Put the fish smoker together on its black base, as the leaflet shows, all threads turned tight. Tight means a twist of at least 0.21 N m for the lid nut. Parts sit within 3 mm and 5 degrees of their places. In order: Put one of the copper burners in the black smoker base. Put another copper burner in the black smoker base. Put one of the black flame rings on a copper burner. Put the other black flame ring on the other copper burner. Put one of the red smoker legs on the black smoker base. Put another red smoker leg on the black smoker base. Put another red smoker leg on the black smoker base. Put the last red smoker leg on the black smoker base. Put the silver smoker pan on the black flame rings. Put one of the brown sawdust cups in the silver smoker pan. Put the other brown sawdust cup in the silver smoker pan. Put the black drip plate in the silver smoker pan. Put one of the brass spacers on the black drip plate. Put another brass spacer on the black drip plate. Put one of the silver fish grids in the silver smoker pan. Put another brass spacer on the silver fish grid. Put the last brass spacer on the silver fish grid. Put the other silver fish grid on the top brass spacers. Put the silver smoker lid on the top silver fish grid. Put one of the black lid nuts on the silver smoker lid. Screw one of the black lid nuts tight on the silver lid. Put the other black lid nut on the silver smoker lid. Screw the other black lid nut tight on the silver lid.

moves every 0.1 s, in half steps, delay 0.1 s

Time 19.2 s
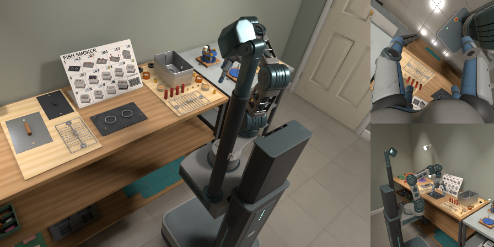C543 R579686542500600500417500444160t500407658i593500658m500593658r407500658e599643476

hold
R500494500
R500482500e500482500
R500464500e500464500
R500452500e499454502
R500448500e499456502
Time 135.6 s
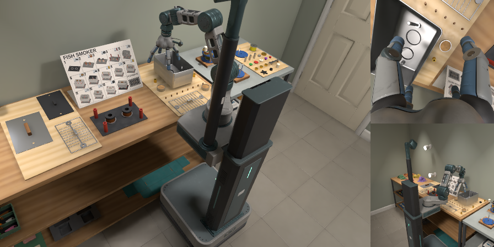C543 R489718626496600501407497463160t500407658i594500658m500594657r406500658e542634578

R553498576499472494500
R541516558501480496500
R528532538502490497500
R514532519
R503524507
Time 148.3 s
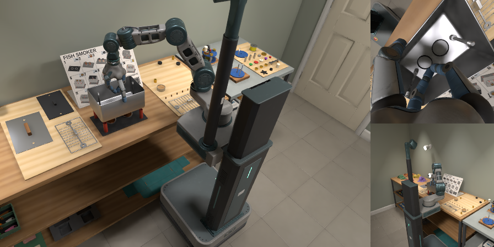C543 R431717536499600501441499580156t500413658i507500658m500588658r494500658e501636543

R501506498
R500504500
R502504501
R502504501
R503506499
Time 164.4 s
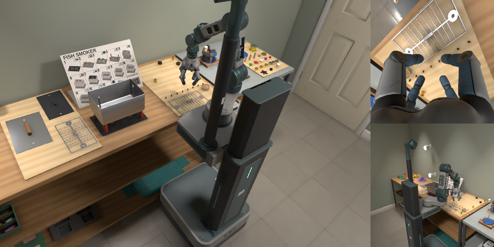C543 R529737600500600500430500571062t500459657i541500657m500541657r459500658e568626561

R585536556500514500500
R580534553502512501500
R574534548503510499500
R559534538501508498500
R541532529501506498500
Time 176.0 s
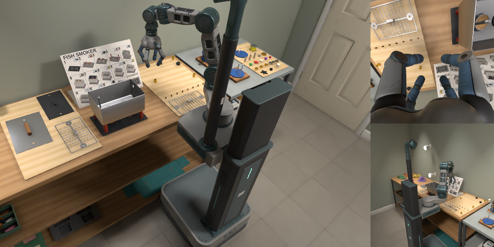C543 R472703589500600500406500535063t500459658i541500657m500541657r459500658e538628562

B486501458
B484501451
B482501446
R502500501 B480501441
B478501435
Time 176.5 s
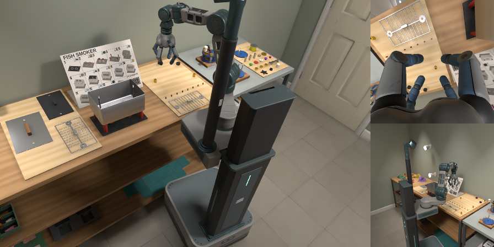C543 R492703598500600500413500550063t500459658i541500657m500541657r459500658e552628560

B476502429
B475502425
B474502423
B473502421
B473503418
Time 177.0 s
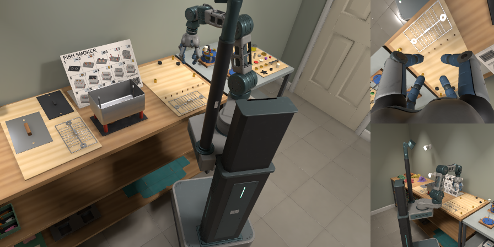C543 R527703603500600500429500571063t500459658i541500657m500541657r459500658e575628551

B472503417
B472503418
B472503420
B473503420
B473503423
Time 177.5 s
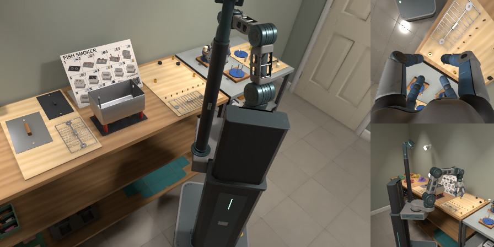C543 R569703598500600500455500589063t500459658i541500657m500541657r459500658e598628533

B474502425
B475502429
B476502431
B478502435
B480502440
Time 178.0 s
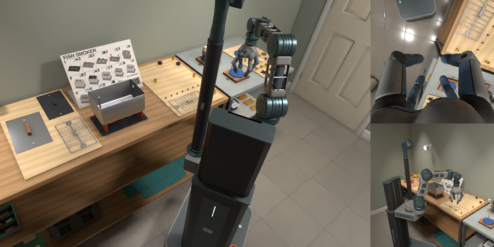C543 R603703582499600500483500598063t500459658i541500657m500541657r459500658e613628511

B481502446
B483502452
B486501459
B489501466
R500500503 B491501471
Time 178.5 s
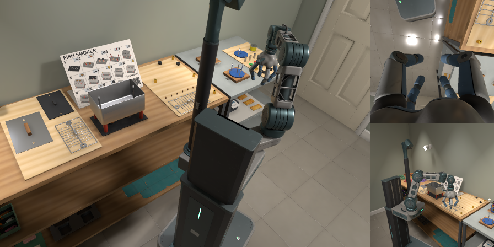C543 R624703565500600500503500600063t500459658i541500657m500541657r459500658e619628494

R498500501 B493501478
B496501486
R497500503 B498501494
R499500501 B496501501
B488501509
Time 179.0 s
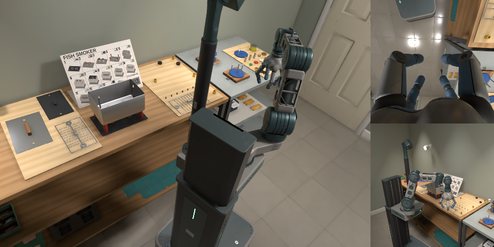C543 R629703559500600500509500600063t500459658i541500657m500541657r459500658e620628488

B478501520
R496498498 B469500533
B461499545
B454498552
B447497556
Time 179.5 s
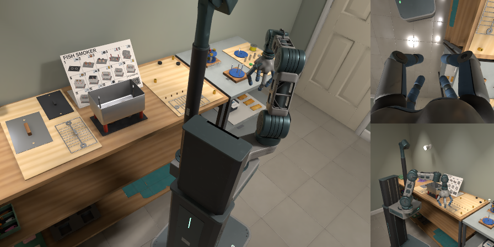C543 R613703553499600500503500600063t500459658i541500657m500541657r459500658e608628481

R499498498 B441496560
B437496563
B434495565
B432494566
B431494565
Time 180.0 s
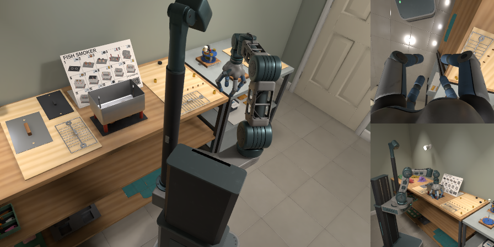C543 R569703533500600500482500598063t500459658i541500657m500541657r459500658e580628462

B432494561
B434495558
B437495554
B442496549
B448496543
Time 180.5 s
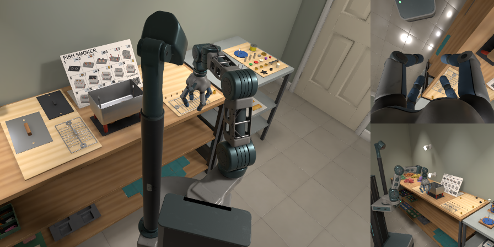C543 R526703500500600500459500591063t500459658i541500657m500541657r459500658e553628434

B455497536
B463497530
R502500502 B472498522
B481498514
R504502502 B490498506
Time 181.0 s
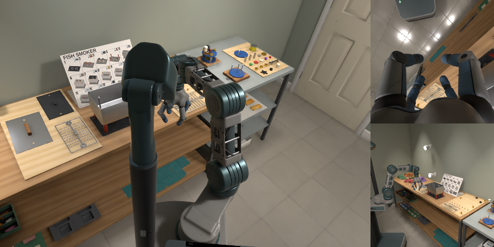C543 R504703475500600500446500584063t500459658i541500657m500541657r459500658e540628414

B499498503
B508498507
B518499518
R498500502 B527499531
B536500542
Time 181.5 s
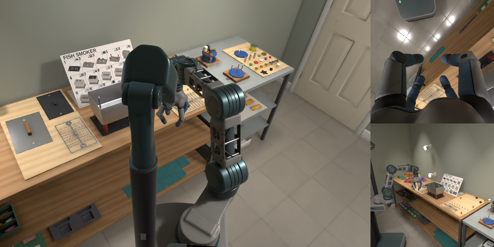C543 R503703476500600500445500584063t500459658i541500657m500541657r459500658e540628415

B543501549
R498502502 B550502556
B556503560
B561504563
B565505564
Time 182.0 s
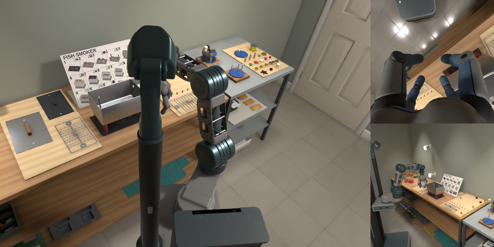C543 R482703495500600500433500575063t500459658i541500657m500541657r459500658e528628440

B567506565
R498500500 B569506565
B569506562
B568506559
B565506556
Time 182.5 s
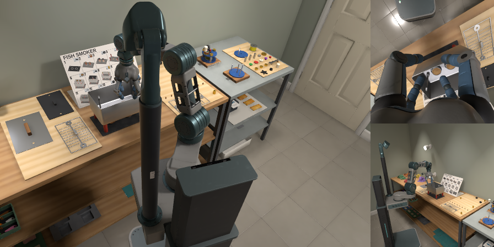C543 R446703516500600500418500557063t500459658i541500657m500541657r459500658e503628474

B561505551
B557504544
R502498501 B551504539
B544503534
B535503527
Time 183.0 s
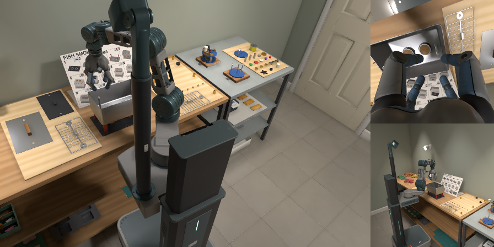C543 R410703529500600500408500539063t500459658i541500657m500541657r459500658e475628498

B527502519
B518502512
R503500499 B509502504
hold
hold
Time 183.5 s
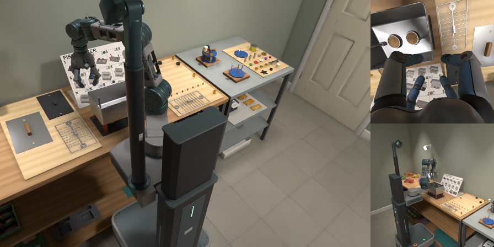C543 R396703533500600500405500533063t500459658i541500657m500541657r459500658e463628507

hold
hold
hold
hold
hold
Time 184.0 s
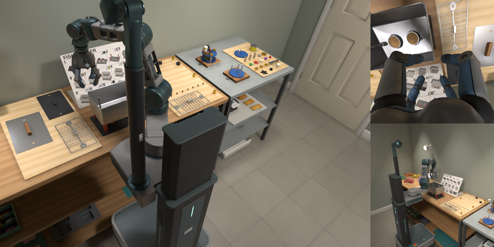C543 R397703533500600500406500533063t500459658i541500657m500541657r459500658e463628507

hold
hold
B500500500
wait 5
R485502505500502500500t500506500i490500500m500490500r505500500
R468504508502506501500
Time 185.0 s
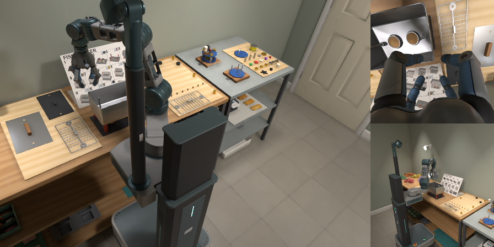C543 R397703533500600500405500533063t500459658i541500657m500541657r459500658e463628507

R440508511502514501500t500506500i495500500m500495500r505500500
R418510513503522502500t500505500i497500500m500496500r505500500
R406522513505526503500i498500500r505500500
R406536508506526506500t500503499i496500499m500496499r504500499
R412552507506524506500t500506498i491500497m500491497r509500497
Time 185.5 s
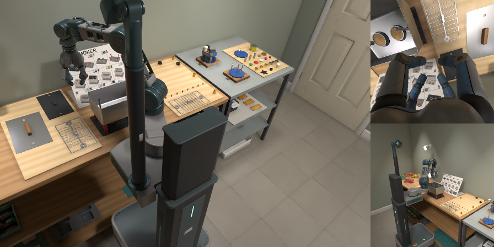C543 R380705536499600502411498546045t500468658i532500657m500532657r466500658e448633509

R416562508504524505500t500501500i500500501m500500501r502500500
R419566512504524505500i502500501m500502501
R420566517504522505500
R422566525504522505500
R424568532504522505500t500499500m500501500
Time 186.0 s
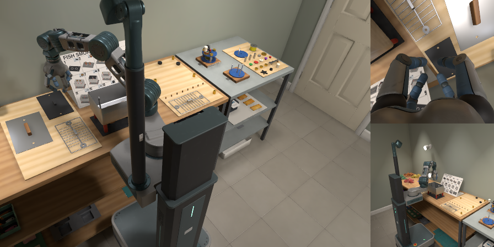C543 R358721538496600505423494564041t500470657i530500657m500530657r470500657e426644510

R432570542505522508500
R442570548505522508500
R458572547504518505500
R471576538502512504500
R479566532502508504500
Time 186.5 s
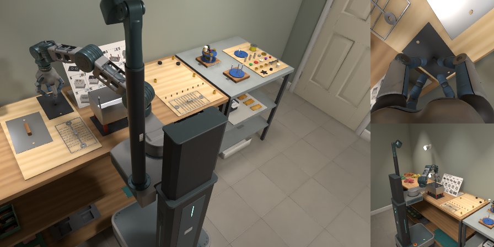C543 R341739549494599508437490577043t500469658i530500657m500531657r470500657e409662513

R485552526
R492534516
R496522507
R500510504502502501500
hold
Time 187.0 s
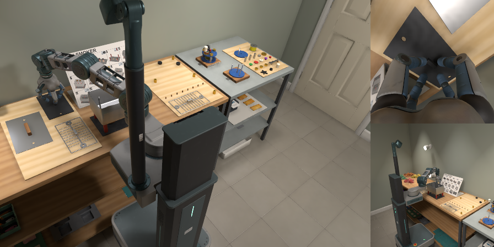C543 R338752554493599509440488579043t500469658i530500657m500531657r470500657e405672516

hold
hold
hold
hold
R501512498
R501524498499498502500
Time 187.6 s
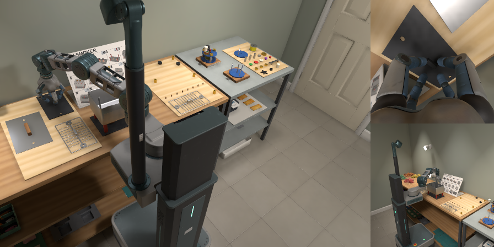C543 R337752555493599510441488580043t500469658i530500657m500531657r470500657e405672516

R500526500
R500520500
hold
hold
hold
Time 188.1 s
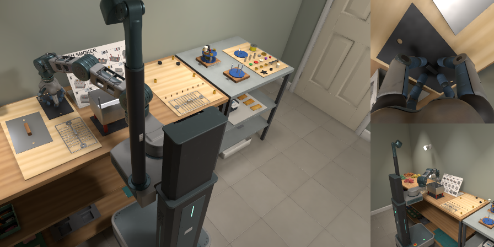C543 R337757554492599510440488579043t500469658i530500657m500531657r470500657e404674516

R502500501
Rt500505500i495500500m500495500r505500500
hold
R500502500t500505500i495500500m500495500r505500500
Rt500505500i495500500m500498500r505500500
Rt500501500i495500500m500501500r505500500
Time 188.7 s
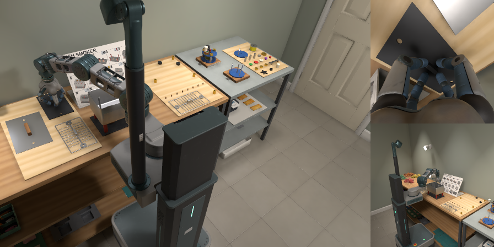C543 R337758554492599510440488579034t500474658i526500657m500527658r474500657e405674516

Ri495500500r505500500
Ri495500500r505500500
Ri495500500r505500500
Ri495500500m500499500r505500500
Ri495500500r505500500
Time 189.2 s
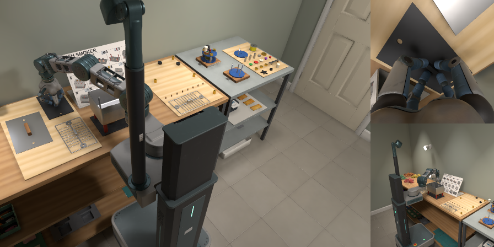C543 R337758554492599510440488579035t500475658i519500657m500528658r481500657e405674516

Ri495500500r505500500
Ri495500500r505500500
Rt500501500i499500500m500498500r501500500
Rt500507497i490500494m500488495r510500494
Rt500514494i480500488m500478490r520500488
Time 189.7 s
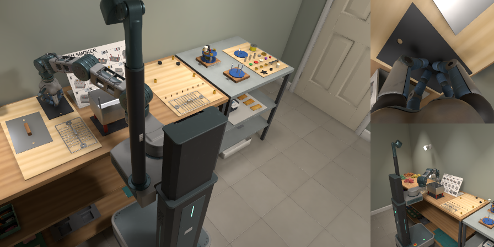C543 R337758554492599510440488579034t500475658i514500658m500528658r486500658e405674516

Rt500518491i474500482m500472485r527500482
Ri475500483r526500483
hold
Ri476500484
R500496500
R500492500
R500490500e501504503
R500486500
R500478500
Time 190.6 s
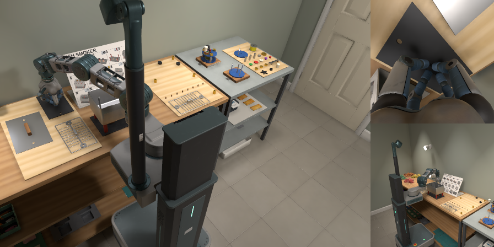C543 R337757554492599510440488579030t500477657i512500657m500526657r487500657e405674517

R500470500
R500472500
R502480501
hold
hold
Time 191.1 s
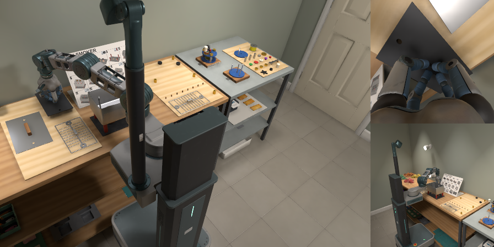C543 R337751554492599510440488579030t500477657i512500657m500526657r487500657e405672516

hold
hold
R500492493
R504484483500502500500
R506472468498508499500
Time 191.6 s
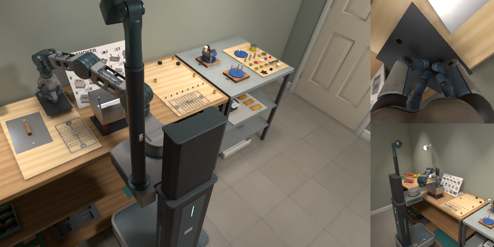C543 R337750553492599510440488579030t500477657i512500657m500526657r487500657e406671516

R508460455498516499500
R509452442498522499500
R513446432498524499500
R520444429498526499500
R521444430498528499500
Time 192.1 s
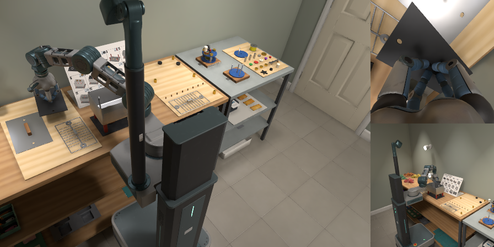C543 R340739539494599509455489588030t500477657i512500657m500526657r487500657e409660510

R523444431498526499500
R525444433498526499500
R531444434498526499500e533462471
R539446437497528498500
R544446443497528498500
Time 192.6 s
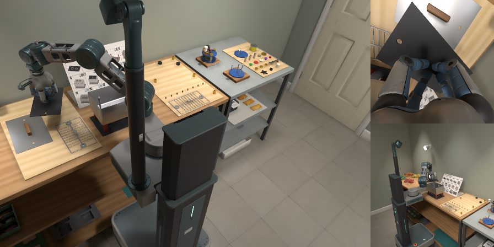C543 R347725521497599509478490597030t500477657i512500657m500526657r487500657e417647501

R550444449498526499500
R558444462499526497500
R567446474499528497500
R574456489498528499500
R582466503498530499500
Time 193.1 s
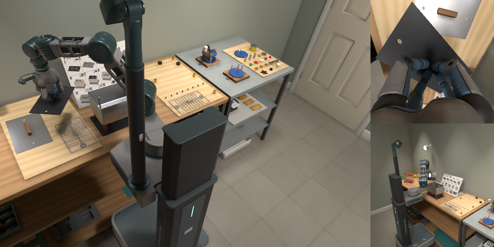C543 R362711511500600509503491600030t500477657i512500657m500526657r487500657e431636496

R583474518499532497500
R582480527499532497500
R581484533499532497500
R581484541501532498500
R579488544501534498500i477500485m500473485r525500484
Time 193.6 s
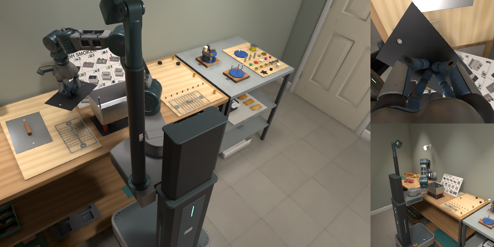C543 R384706517503600508532491594030t500477657i512500657m500526657r487500657e450629499

R579494544501534498500
R579498544501532498500
R579498544502532497500
R578498541502534497500
R579500540501534498500
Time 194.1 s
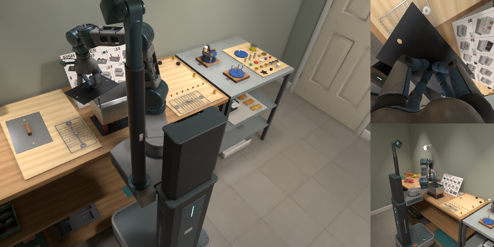C543 R406705528507599508559490580030t500477657i512500657m500526657r487500657e466626501

R582500532501532498500
R579500525502530497500
R568506513502526497500
R556510505501520498500
R540510500501512498500
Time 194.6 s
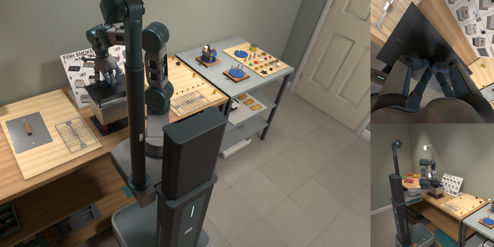C543 R426706535510599507578488561030t500477657i512500657m500526657r487500657e480624501

R524506496
R508502498
R503500499500500500500
hold
hold
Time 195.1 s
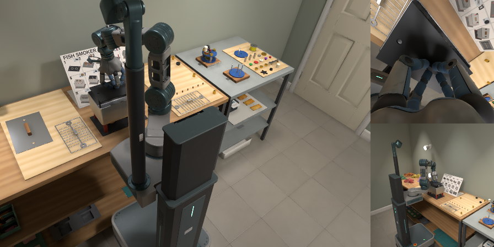C543 R430708535511599507580487558030t500477657i512500657m500526657r487500657e485624500

hold
R500502500e505502508
R502508501
R503512502499500502500
R499510502
R498510499
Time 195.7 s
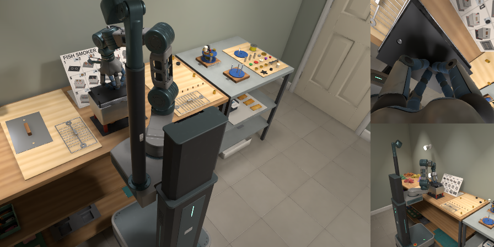C543 R430710535510599507580488558030t500477657i512500657m500526657r487500657e485624501

R500508500
R500508500
R501510498
R501510498
R500508500
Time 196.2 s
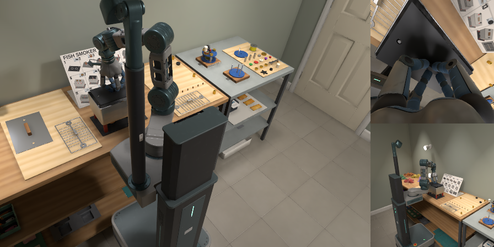C543 R430713535510599507580488558030t500477657i512500657m500526657r487500657e485625501

R500508500
R500508500
R500504500
hold
hold
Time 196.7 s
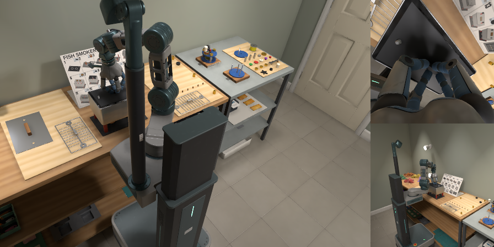C543 R430715535510599507580488558030t500477657i512500657m500526657r487500657e484625502

R500512500
R500526500
R500542500
R500552500
R501554498
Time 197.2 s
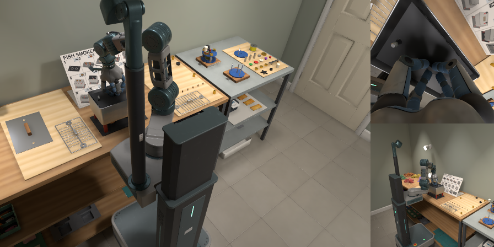C543 R430720535510599507580488558030t500477657i512500657m500526657r487500657e482625503

R501552498
R500544500
R500534500
R500520500i478500486m500472485r524500484
R500510500
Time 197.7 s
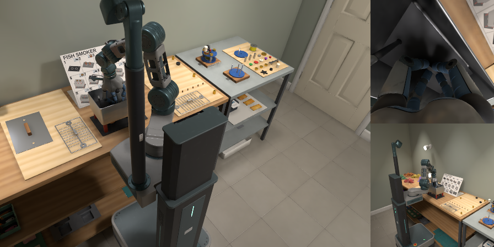C543 R430734535510599507580488558030t500477657i512500657m500526657r487500657e476626505

R500504500
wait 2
Rt500509496i488500494m500485494r513500493
Rt500501500i499500500m500501500r499500500
Rt500498500i502500500m500502500r498500500
R500496500t500496500i504500500m500504500r496500500
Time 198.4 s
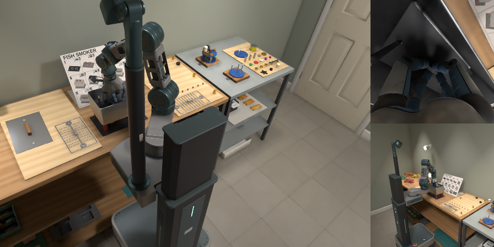C543 R430735535510599507580488558032t500476657i513500657m500527657r486500657e475627506

R500484500t500493500i513500500m500506500r488500500
R500466500t500493500i515500500r486500500
R502440501t500499500i511500500m500501500
R502420504m500496500r495500500
R510418518
